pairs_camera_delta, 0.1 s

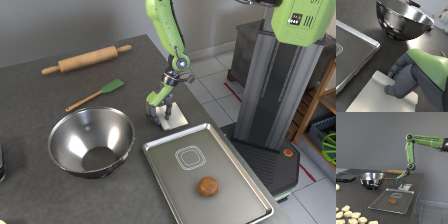R -22 26 1085, 12 82 56, -88 35 -32, 20, tips 16 28 124, 21 64 125, 4 63 125, -13 61 122. Camera 1583, 0 -71 -71

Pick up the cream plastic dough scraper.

position x=+0 y=-7 z=-7 rotation rx=+0.1 ry=+0.0 rz=+0.0 grip=-16 thumb thumb_x=+4 thumb_y=+42 thumb_z=-22 index index_x=-1 index_y=-27 index_z=-12 middle middle_x=+1 middle_y=-11 middle_z=-5 ring ring_x=+1 ring_y=-8 ring_z=-3
